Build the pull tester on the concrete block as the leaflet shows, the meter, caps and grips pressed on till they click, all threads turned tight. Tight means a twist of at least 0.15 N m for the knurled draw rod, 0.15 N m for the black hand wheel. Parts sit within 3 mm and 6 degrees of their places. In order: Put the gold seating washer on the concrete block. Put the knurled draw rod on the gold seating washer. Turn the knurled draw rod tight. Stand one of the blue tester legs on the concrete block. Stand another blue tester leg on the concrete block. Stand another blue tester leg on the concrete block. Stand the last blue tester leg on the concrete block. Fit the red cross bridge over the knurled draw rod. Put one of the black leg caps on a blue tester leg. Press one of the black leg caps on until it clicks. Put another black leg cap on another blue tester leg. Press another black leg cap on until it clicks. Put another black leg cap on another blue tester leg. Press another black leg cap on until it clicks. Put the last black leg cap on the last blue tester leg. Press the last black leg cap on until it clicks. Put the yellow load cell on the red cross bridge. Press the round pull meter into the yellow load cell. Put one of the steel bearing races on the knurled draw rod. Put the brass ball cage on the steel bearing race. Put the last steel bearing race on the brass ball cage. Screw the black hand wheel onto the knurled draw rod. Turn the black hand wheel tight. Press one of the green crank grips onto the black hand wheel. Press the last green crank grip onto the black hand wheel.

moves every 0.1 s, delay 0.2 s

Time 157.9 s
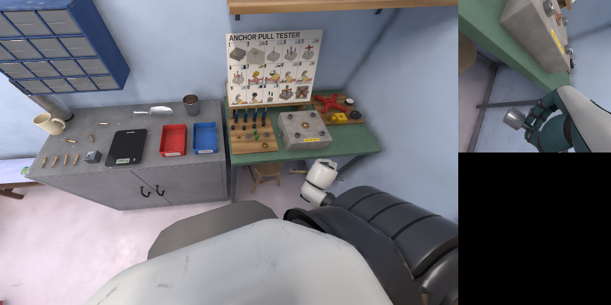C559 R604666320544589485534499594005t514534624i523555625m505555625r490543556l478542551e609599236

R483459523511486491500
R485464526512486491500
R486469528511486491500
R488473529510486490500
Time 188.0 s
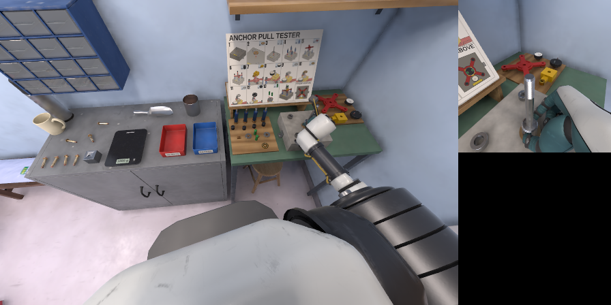C559 R597649380481583553594499534011t515528624i516563625m506544570r490540562l479539556e596613266

R497498499500519500500
R497499499500518499500t509540480i508458476m500500497r500501497l500501498
R498499499500516499500
R499499499500512499500
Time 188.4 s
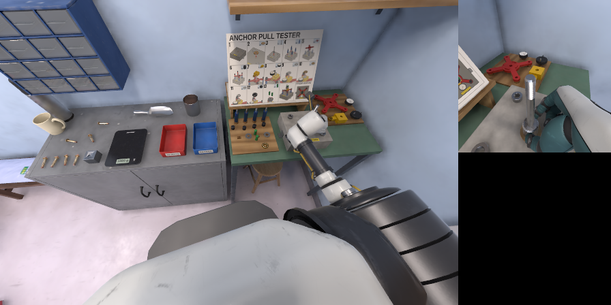C559 R597649380493583556599500513009t511530623i516565626m506544567r490540559l479540553e586619271

R499499498500509499500t512538482i508457475m500501498r499501499l500501499
R500498499500499500500
hold
Rt514537482r500502499
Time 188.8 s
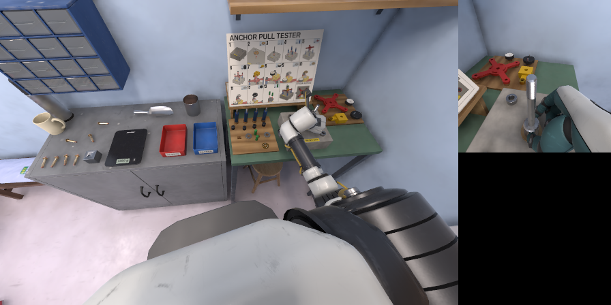C559 R597649380502583556600500496009t509531623i516566626m506544564r490541557l478541552e579622275

hold
hold
Rt511532487i506464483
Rt505513497i502485496
Rt500499500i500501500r500499500
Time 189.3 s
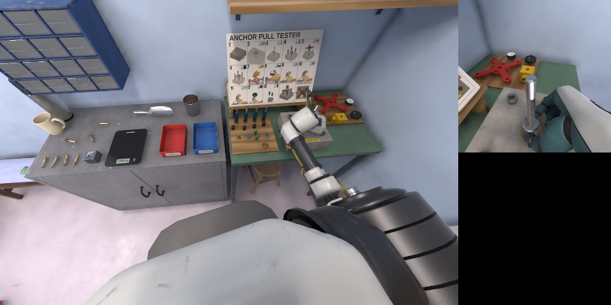C559 R596649380499583556600501500010t510531623i516565626m506545563r490543556l478542551e581621274

Rt500497500i500503500
Rt500496500i500505500
Rt503491500i500509499m500499505r500498503l500499503
Rt505491501i499505500m500498507r500498506
Rt504494501m500498508r500500505l501497504
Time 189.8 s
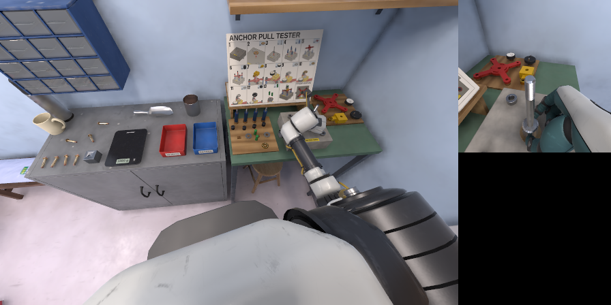C559 R597649380500583556600500500015t510527623i516568626m506545563r490542556l478542551e580621274

Rt502499501m500500506r500500503l501499504
Rm500501504r500500502l501499504
Rr500500502
Rr500500502
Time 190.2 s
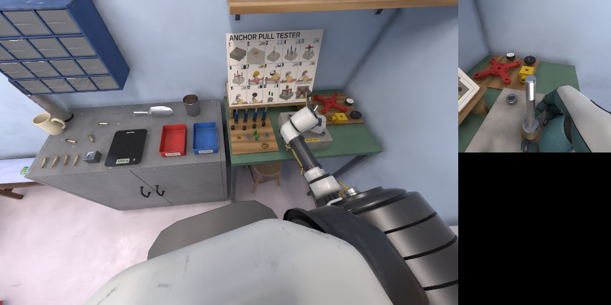C559 R597649380500583556600500499025t514519624i515574626m506543571r490541562l479539556e580621274

R499497499m500500501r500500502l500500502
R497491494r500500502
R494483489l500500501
R480478487500499500500r500500501
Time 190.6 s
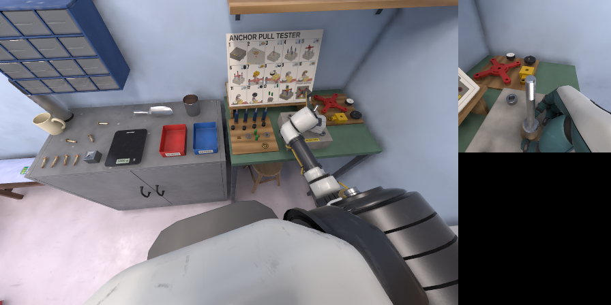C559 R596649380500583556600500499024t514520624i515574626m506544574r490541564l479539559e580621274

R464477489499498500500
R448476495496497500500
R441475502494496499500
R440476512491494499500
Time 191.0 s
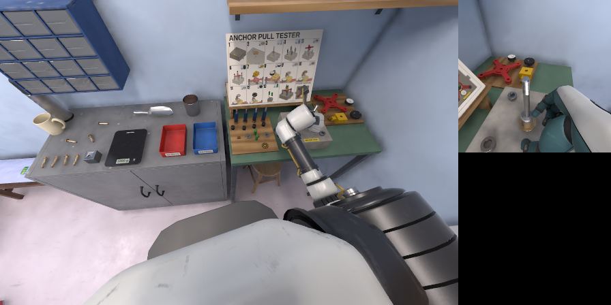C559 R587641376499583556600500501024t514520624i515574626m506544574r490541566l479539560e578623273

R444479522488493499500
R452486534486492498500
R458493543486491498500
R466505547487489498500
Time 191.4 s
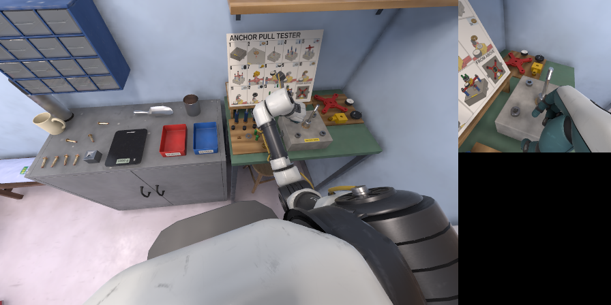C559 R565633381496590544600500509024t514520624i515574626m506544574r490541566l479539560e554626283

R472512547489489498500
R480518537493491498500
R487518524497494499500
R494513511
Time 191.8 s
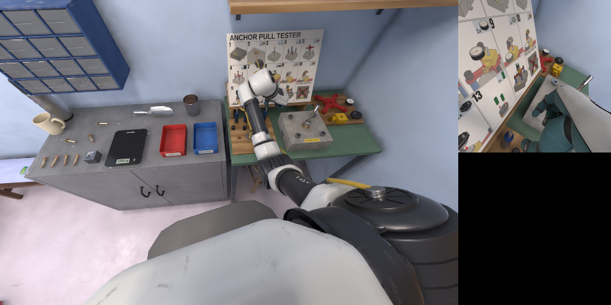C559 R552636398495596527597499523024t514520624i515574626m506544574r490541566l479539560e538616301

hold
hold
R500498498500500500500
hold
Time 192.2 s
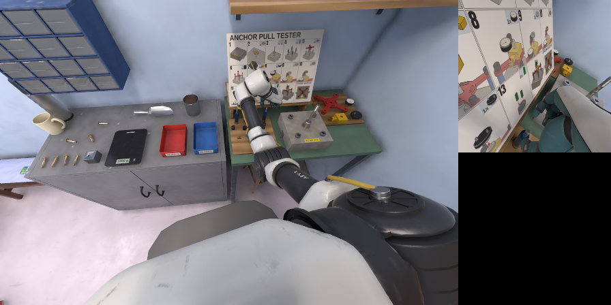C559 R550641403494597525597499526024t514520624i515574626m506544574r490541566l479539560e535612305

hold
R500507499t501504500i500494499
R500516499t501514497i501484496m500500498r500500499l500500498
R500524498500499501500t501506499i501492499m499500500r500499500l500500499
R499524499t500499501i500503501m500500501r500500501l501500500
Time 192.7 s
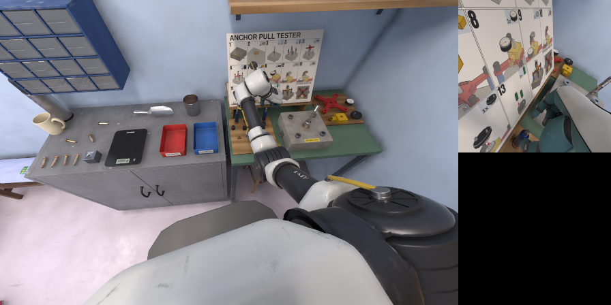C559 R550641403494597525596499526023t515520624i515573626m506544574r490541566l479539560e535612305

R500521499t500494502l500500501
R500516499i499506501l500500501
R499508498
hold
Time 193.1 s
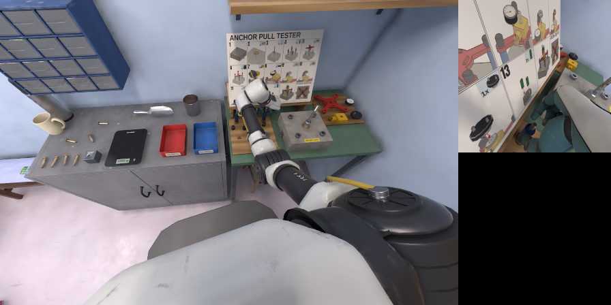C559 R550651403493597525596500527017t515524625i516569625m506544574r490540566l479539559e536613304

hold
hold
hold
Rt500508500i500494500
R500498498
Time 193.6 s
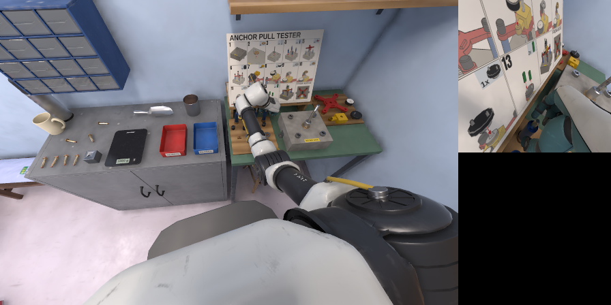C559 R550654403493597525596500527019t515523625i515571626m506544575r490541566l478539560e536614303

Ri500494500
Rt499506500i500494500
Rt499505500i500494500
Rt500501499i500497499
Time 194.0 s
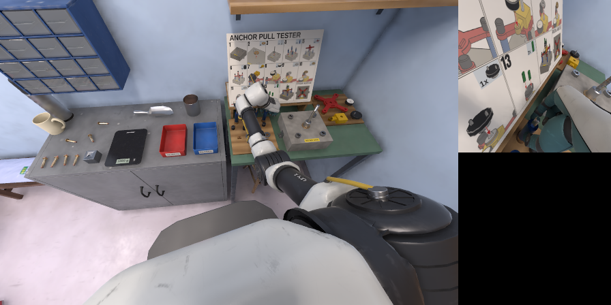C559 R550654403493597525596500527009t515531625i515565626m506544575r490541566l478539560e536614303

Rt501506498i501494498m500500499r500500499l501500499
R500497499t501509497i501492497m500500497r500500497l501500497
R499489499
R501480498m500500497r500500497l501500497
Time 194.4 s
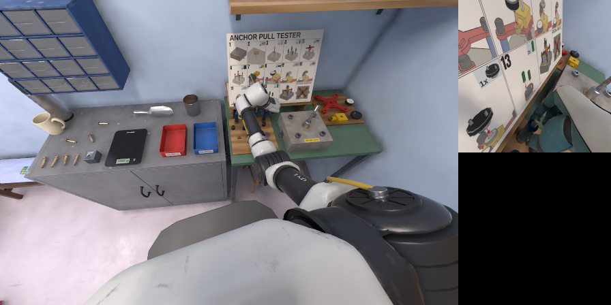C559 R550654403493597525596500527007t515531625i515562626m507544574r490541566l479539559e536614303

R510473497500498500500m500500497r500500497l500500497
R524471496499496499500m500500497
R540465495499493499500m500500497r500500497l500501498
R551459494499491499500
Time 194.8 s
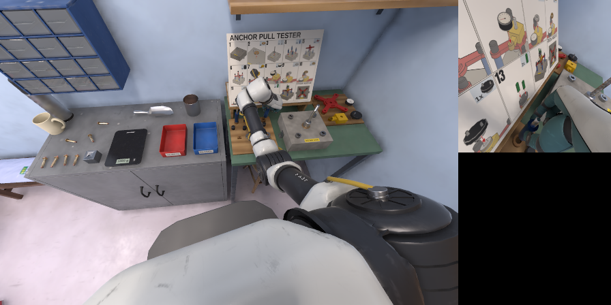C559 R553647402493597525596500528006t515532625i515562625m507544570r490540562l479539555e537614303

R559458493498491499500m500500497r500501497l500501498
R562462492498492499500
R566472492499494500500
R569483493500494500500m500501498r499501499l500501499
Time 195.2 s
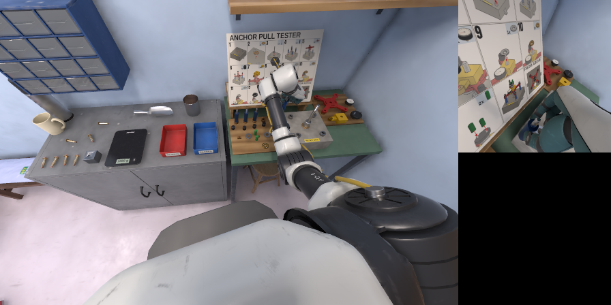C559 R573633400491597521592500539006t515532625i515562625m507544567r491541559l479540553e553614303

R570498493501494500500
R565508494502494501500
R550513495502495501500
R531512496502496501500
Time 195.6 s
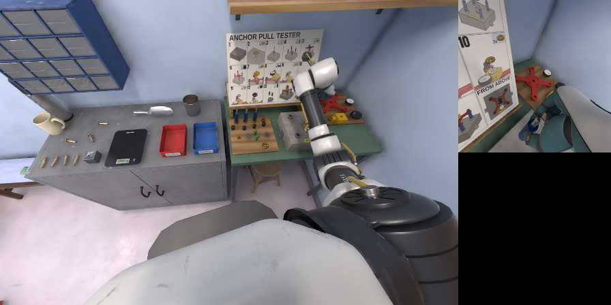C559 R599628398489597521588500547007t515532625i515562625m507545565r490542558l478541552e577608300

R512508497
hold
hold
hold
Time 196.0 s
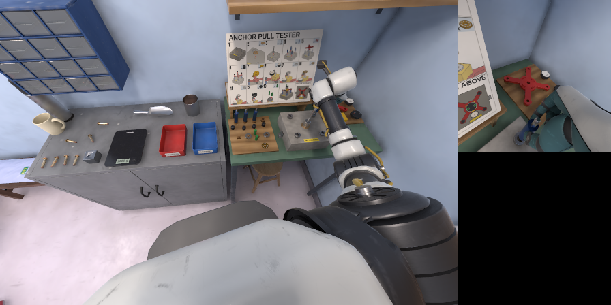C559 R610633397487597522586500551007t515532625i515562625m507545565r490542557l478541552e589604294

hold
R498501500500500498500
R497504500500500497500
R497506500500500497500
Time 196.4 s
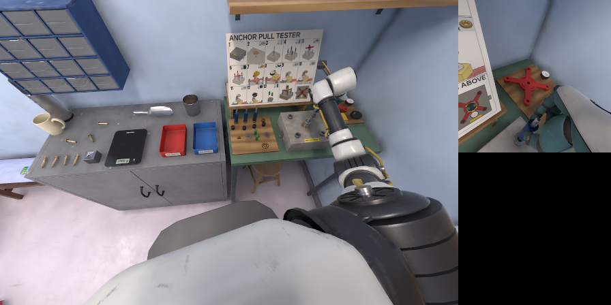C559 R610633397487597522586500551007t515532625i515562625m507545565r490542557l478541552e590604294

R498507499
R499507499
R499508498
hold
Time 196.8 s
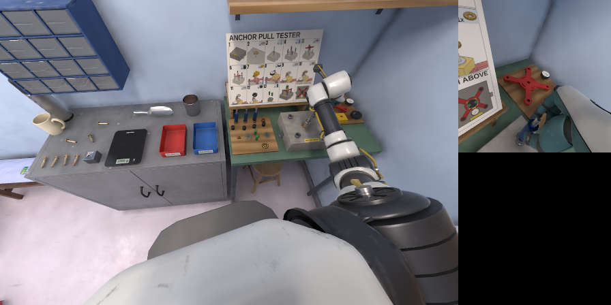C559 R610636398490597522586497551007t515532625i515562625m507545565r490542557l478541552e587606294

hold
R499498499
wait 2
Rt501504499i501496499
Rt500499500i500499500
Rt500498500i500502500
Rt500496500i500504500
Rt500492500i500509500m500500502r500500502l500500502
